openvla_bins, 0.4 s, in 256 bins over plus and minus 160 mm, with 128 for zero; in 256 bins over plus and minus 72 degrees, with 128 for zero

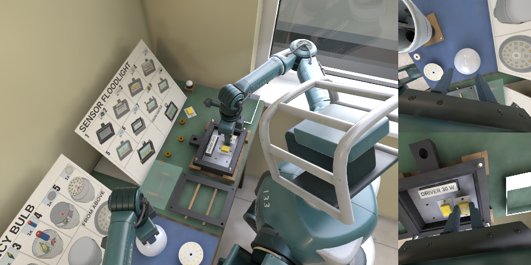R 106 13 1074, 5 57 82, 35 -78 52, 21. L -145 269 823, 6 57 82, -62 -62 48, 50. Base. Camera 1721, -5 -57 -82

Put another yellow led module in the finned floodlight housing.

129 130 130 128 128 128 40 128 128 128 128 128 128 116 128 128 128
